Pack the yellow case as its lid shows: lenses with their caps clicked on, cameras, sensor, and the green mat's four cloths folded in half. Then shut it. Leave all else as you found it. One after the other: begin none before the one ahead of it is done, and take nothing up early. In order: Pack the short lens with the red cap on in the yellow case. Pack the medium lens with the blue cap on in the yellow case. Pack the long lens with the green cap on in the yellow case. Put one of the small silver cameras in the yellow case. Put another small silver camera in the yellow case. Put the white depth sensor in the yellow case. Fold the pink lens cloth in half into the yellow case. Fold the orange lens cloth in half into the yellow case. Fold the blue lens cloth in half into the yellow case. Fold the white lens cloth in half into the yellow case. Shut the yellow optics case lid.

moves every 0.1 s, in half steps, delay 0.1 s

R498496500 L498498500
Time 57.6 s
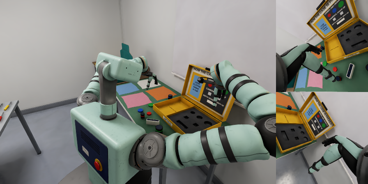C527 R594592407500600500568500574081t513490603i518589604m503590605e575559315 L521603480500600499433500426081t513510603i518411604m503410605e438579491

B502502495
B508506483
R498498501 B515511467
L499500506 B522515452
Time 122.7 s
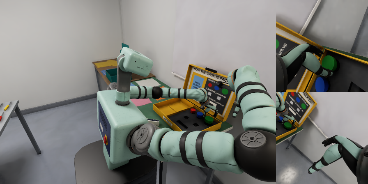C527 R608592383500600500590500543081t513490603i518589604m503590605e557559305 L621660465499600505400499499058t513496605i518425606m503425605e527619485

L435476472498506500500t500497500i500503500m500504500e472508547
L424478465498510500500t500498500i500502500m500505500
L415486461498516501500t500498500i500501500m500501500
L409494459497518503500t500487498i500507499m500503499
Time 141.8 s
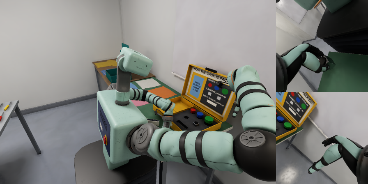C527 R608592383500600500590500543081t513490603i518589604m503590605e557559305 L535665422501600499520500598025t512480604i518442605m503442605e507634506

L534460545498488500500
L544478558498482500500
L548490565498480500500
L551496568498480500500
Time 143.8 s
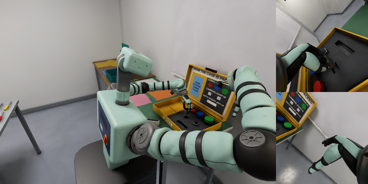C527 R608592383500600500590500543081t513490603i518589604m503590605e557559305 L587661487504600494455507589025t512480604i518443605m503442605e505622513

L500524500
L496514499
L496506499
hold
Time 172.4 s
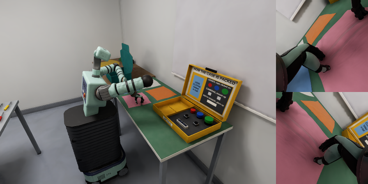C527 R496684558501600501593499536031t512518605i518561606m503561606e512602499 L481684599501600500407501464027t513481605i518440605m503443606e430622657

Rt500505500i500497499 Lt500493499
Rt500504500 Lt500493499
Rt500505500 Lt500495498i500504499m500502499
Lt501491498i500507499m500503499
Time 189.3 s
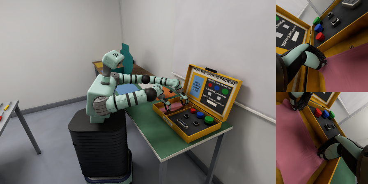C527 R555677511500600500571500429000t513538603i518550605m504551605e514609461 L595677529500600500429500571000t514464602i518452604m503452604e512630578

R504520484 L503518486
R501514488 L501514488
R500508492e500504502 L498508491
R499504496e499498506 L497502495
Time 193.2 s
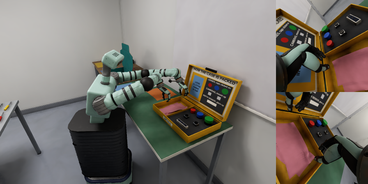C527 R553653515500600500571500429020t513523605i518557605m504556606e509592464 L592653534500600500429500571021t512477604i518445606m503444605e512619583

R498512501t500506499i500495500m500494499 L495514503t500496500i500507500m500505500
R496520499t500505500m500495500e509526504 L495520505t500496500m500505500
R496526499t500504500i500495500m500496500 L493526504t500496500m500505500
R496532501i500495500 L492530506t500496500
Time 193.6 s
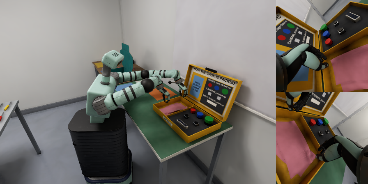C527 R553657516500600500571500429008t513530605i518551605m504549605e510594464 L592657535500600500429500571009t513472604i518452606m503450605e511621584

R496536501t500504498i500497499 L492534508t500497499i500503498m500501499
R496538501t500501500i500498500 L491538510t500499500i500500499m500501500
R496540501 L493540511t500499500i500499500
R496540501 L494540509
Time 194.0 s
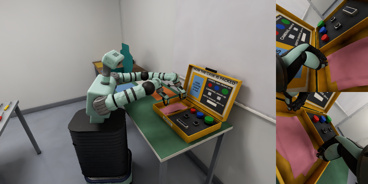C527 R552667517500600500571500429003t513532604i518548605m504547605e512601465 L591667537500600500429500571004t513469604i518454605m503452605e510627588

R496540501 L492540508
R496540501 L491538510
R496538501 L494536509
R496532501 L494532507
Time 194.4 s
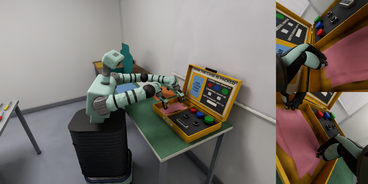C527 R552675517500600500571500429003t513532605i518547605m504547605e512606467 L590675540500600500429500571003t513469604i518453605m503453605e509631589

R496528499 L495526503
R498522500 L496522501
R499516498 L496516499
R499510498 L496510499
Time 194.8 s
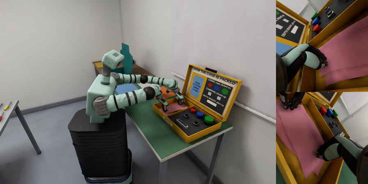C527 R552682518500600500571500429003t513532605i518547605m504547605e513610468 L590682541500600500429500571003t513469604i518453605m503453605e508634590

L496504499
R496500499
hold
Rt500499500
hold
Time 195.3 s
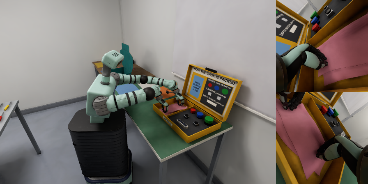C527 R552683518500600500571500429002t513532604i518547605m504547605e513612468 L590683541500600500429500571003t513468604i518453605m503453605e508636589

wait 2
R497498495500498500500 L494498499500498500500
R498498491500494500500m500500501 L492498500500494500500
R498500489500492500500e506510483 L489498502500492500500
R499500487500492500500t499499500 L489498502500492500500e501494506
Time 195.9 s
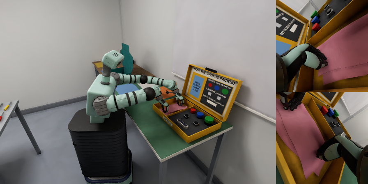C527 R552683517500600500573500432003t513531605i518547605m504546605e513612466 L588683541500600500427500568003t513468604i518453605m503453605e507635591

R499500487500492500500 L492498500500492500500
R498500489500492500500m500502501 L492496500500492500500
R498500489500492500500 L490498500500492500500
R499500487500492500500 L490498500500492500500m500501500
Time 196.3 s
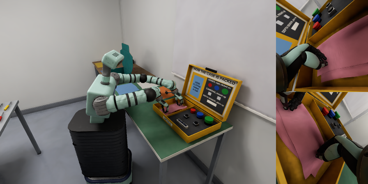C527 R552683515500600500577500436003t513530605i518547605m504546605e514611464 L587683541501600500423501564003t513468604i518453605m503452605e507634593

Rt498501500m499503501
hold
Lt500501501
Rm500503501
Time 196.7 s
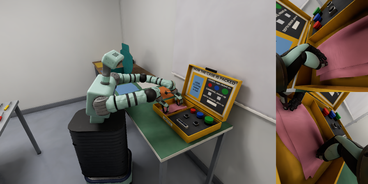C527 R552683514500600500579500438003t513531605i518547605m503546605e514611462 L587683542501600500421501562003t513468604i518453605m503453605e506634595

hold
R497500497t499501500m500503501 L494498501m500500499
R497500497500498500500 L491498502502498500500
R495500497500496500500 L489498503500496500500
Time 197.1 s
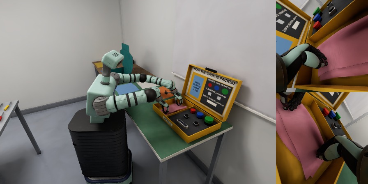C527 R552683514500600500579500438003t513532605i518547605m503547605e514611462 L586683542500600500421500562002t513467605i518453605m503453605e506634595

R493500496500496500500 L487498503500496500500
R493500496500496500500 L487498503500496500500t500503500m500500501
R491500496500496500500 L487498503500496500500
R492500498500496500500t499499500 L487496503500496500500
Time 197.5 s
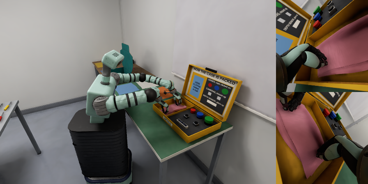C527 R551683514501600500581500441002t512533604i518547605m503548605e515610461 L584683543501600500419500559002t512467604i518453605m503453605e504633598

R492500498 L489496503t501504501
Rt499498500
Rm501500500
R497494497t500498500m501499500 L499490498
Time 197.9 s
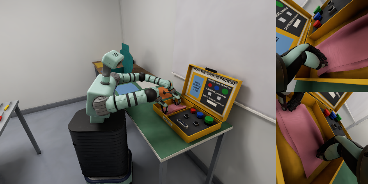C527 R550683514501600500582499442004t512532604i518547605m503549606e515610460 L583683544500600500419500558004t513469604i518453605m503453606e504633600

R497484497 L497482497
R499470498t501500500m500498500 L497470497t499500500
R499458498 L497458497t499498500
R497444497 L498444500
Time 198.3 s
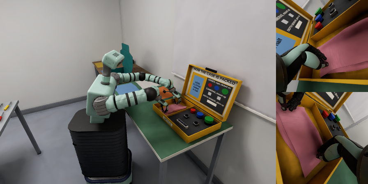C527 R550679514500600500582500442004t512531604i518547605m504548606e514608460 L583679544500600500419500558005t513470605i518453605m503453605e504631600

R496434499 L498432500
R498428500 L497426497
R499426498 L497424497
R499430498e493472494 L498430500500498502500
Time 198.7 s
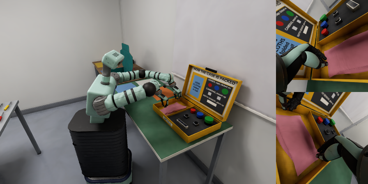C527 R550665514501600500582500442003t513531604i518547605m504547606e513599459 L583665544501600500419500558003t512469605i518453605m503453605e504625601

R499440498e494478492 L499440498
R499456498e494482499 L497456497
R499470498e496488501 L497468497
R499482498e498494501 L498482500
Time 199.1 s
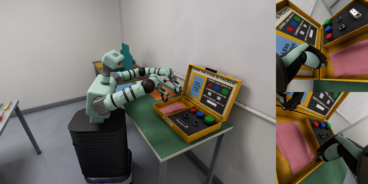C527 R550653514500600500582500442003t513531604i518547605m504547606e511592457 L582654544500600500418500557003t512469605i518453605m503453605e504619600

hold
hold
hold
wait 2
L499496498
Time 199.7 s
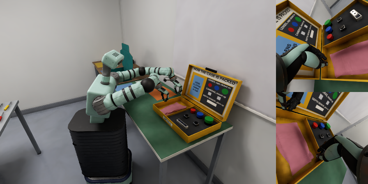C527 R550652514500600500582500442003t513531604i518547605m504547606e510591457 L583652544500600500418500557003t512469605i518453605m503453605e504617600

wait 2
B500500501
B498505509
B495514523
L495496505 B492524538
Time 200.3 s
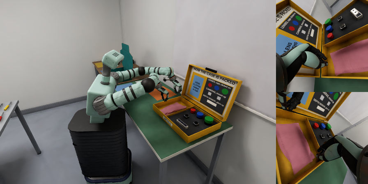C527 R549652517500600501583500444003t513531604i518547605m504547606e511591459 L582653547499600500417499556003t512469605i518453605m503453605e503617601

B489532552
B487538562
B485542567
B484542568
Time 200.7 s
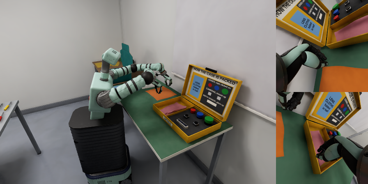C527 R537652561500600500592500461003t513531604i518547605m504547606e510591497 L563653597500600500408500539003t512469605i518453605m503453605e474617635

B485540565
B487535558
B490528547
B493520533
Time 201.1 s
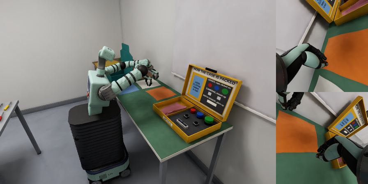C527 R519652594501600500597499476003t513531604i518547605m504547606e505591523 L539652634500600499403500524003t512469605i518453605m503453605e450617654

L504498491502500500500 B497510517
hold
hold
hold
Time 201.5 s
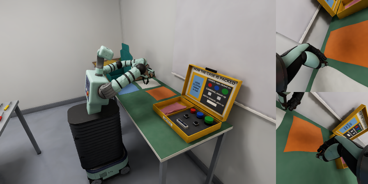C527 R515652602500600500598500480003t513531604i518547605m504547606e502591534 L533653642500600500402500519003t512469605i518453605m503453605e439618661

R493496502
hold
hold
hold
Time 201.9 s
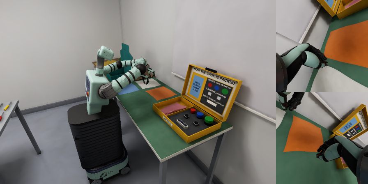C527 R514652602500600500598500480003t513531604i518547605m504547606e501591534 L533652643500600500402500519003t512469605i518453605m503453605e439618662

hold
hold
R501498496t500499500i500501500m500501500 L499498498m500499500
R505502495500498500500t500493500i500507500m500507500 L499502498500498500500t500506500i500494500m500494500
